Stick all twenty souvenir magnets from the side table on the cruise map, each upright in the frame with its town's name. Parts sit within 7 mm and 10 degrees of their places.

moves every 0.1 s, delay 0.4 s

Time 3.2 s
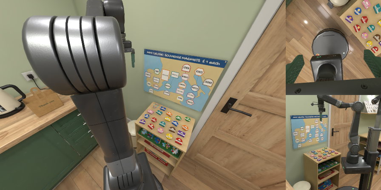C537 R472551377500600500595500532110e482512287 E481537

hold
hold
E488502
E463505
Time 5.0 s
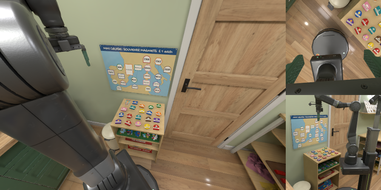C540 R420550358500600500576500565110e461511277 E460540

R511552509498491499476
R512553509498489499500
R513553509499488500500
R513553510500487500500
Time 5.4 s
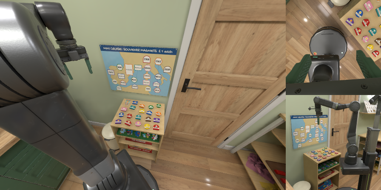C540 R423566361502600496571502570064e460511279 E460540

R513553509500486501500
R512553509501486501500
R512554508501485501500
R512553508502485501500
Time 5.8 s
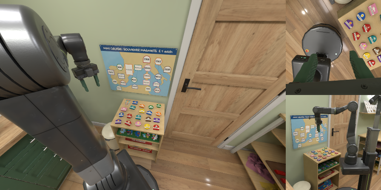C540 R429589365503600494558503582059e457511283 E460540

R513553508502485502500
R513553508502485502500
R513553508502486501500
R513553507502487501500
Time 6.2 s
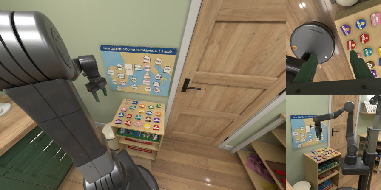C540 R434612369502600496538503592059e454513292 E460540

R513553507502488501500
R513553507502489501500
R513552506501490500500
R513549504501491500500
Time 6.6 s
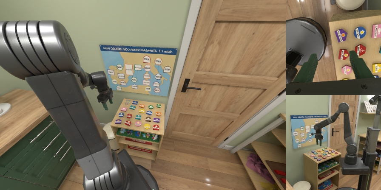C540 R439636373501600498518502598059e450516305 E460540

R511542503501493500500
R509533502501496500500
R505518501500498500500
R502505500500499500500
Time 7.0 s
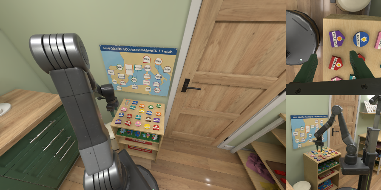C540 R445658375500600499502501600059e446524322 E460540

R500499499
hold
hold
hold
